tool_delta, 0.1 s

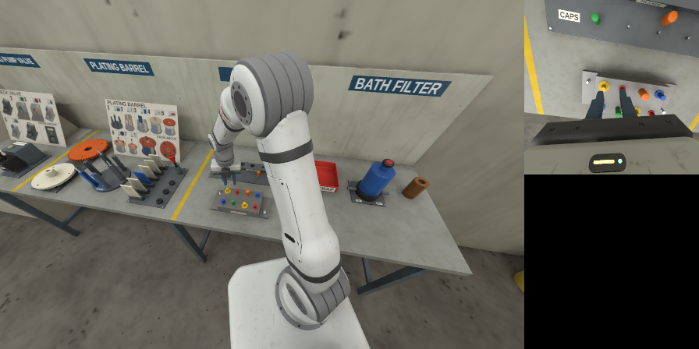R -139 585 480, 0 100 -1, 100 0 6, 28. Camera 694, 0 74 67, 100 0 0

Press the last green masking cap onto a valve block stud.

R549493509500500480500
